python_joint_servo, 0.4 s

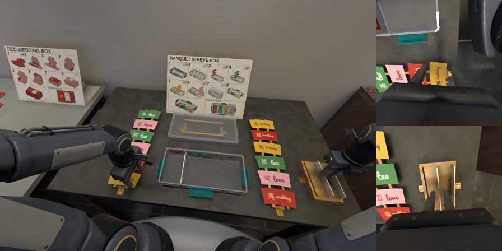R joints 26 19 -11 96 -15 54 -29, 382 -477 70, 0 0 -100, 1 -100 0, 20. L joints -10 0 -9 136 -28 48 -78, 276 240 78, 0 0 -100, -99 14 0, 62. Torso joints 444. Base. Camera 49 10 655, 65 9 -76, 13 -99 0
right.servo_j([0.461, 0.332, -0.192, 1.683, -0.265, 0.935, -0.510])
right.gripper.move(0.020)
left.servo_j([-0.167, -0.003, -0.163, 2.379, -0.489, 0.831, -1.360])
left.gripper.move(0.062)
torso.move(0.444)
base.move(0.000, 0.000, 0.000)

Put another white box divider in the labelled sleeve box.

right.servo_j([0.481, 0.370, -0.199, 1.712, -0.263, 0.866, -0.513])
right.gripper.move(0.000)
